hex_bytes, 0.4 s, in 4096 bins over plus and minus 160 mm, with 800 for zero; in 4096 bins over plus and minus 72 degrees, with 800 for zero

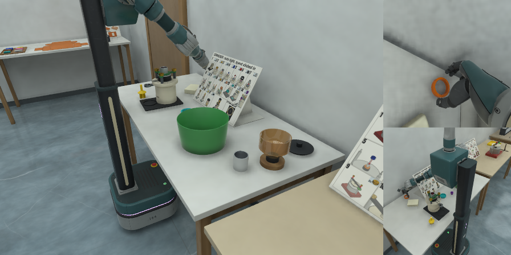R 125 558 1619, -1 100 -2, 96 1 28, 73, tips 15 3 124, 24 90 125, 6 91 125, -10 40 66, -21 39 60. Base. Camera 1333, -2 48 88, 100 4 0

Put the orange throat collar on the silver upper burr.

7F98029167F080180250F80480C8017FD8038007FF7F580080180080D8087FF806800800800
